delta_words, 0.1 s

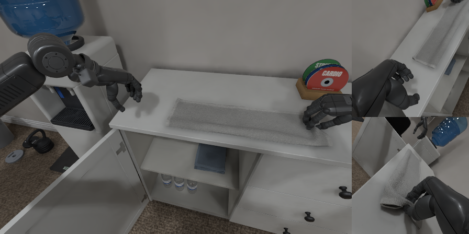R 406 404 365, -23 95 20, -93 -27 24, 8, tips 14 33 125, 21 55 126, 4 57 125, -13 53 122, -27 55 109. L -161 309 405, 6 100 6, -70 8 -71, 40, tips 16 -19 124, 21 -74 125, 4 -75 125, -12 -75 121, -28 -77 109. Camera 789, -4 68 73, 100 6 0

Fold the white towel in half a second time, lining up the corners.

R left 3 down 2 tipaway 0 close 8t501506500i500492498m500494500r500495500l500495500 L right 0 open 1t500500500i500500500m500500500r500500500l500500500
